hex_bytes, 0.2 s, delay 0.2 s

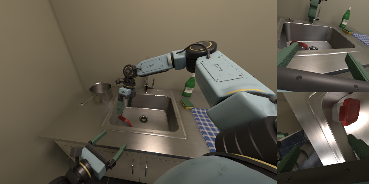R -79 371 392, -21 93 -31, 35 37 86, 110. L -111 405 224, 50 15 85, 86 0 -51, 110. Camera 682, 0 56 83, 100 0 0

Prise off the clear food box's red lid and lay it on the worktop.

89D8F58F47C081FC740008038297EA803829801008
